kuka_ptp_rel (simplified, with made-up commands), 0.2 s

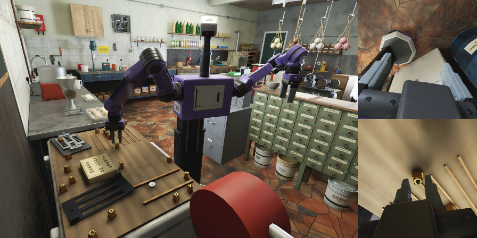R joints 134 19 -81 135 86 -53 -115, 87 -538 63, 0 0 -100, -24 -97 0, 28. L joints 170 56 36 112 -10 -118 138, 400 290 338, 1 0 -100, 87 -50 1, 94. Torso joints 756. Base. Camera 1085 -561 562, -87 34 -36, 35 94 3

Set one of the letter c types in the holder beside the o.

R: PTP_REL {A1 -0.35, A2 1.29, A3 1.46, A4 -0.28, A5 1.40, A6 1.39, A7 -1.51}
L: PTP_REL {A1 -0.01, A2 0.09, A3 -0.04, A4 0.00, A5 -0.06, A6 -0.01, A7 -0.04}
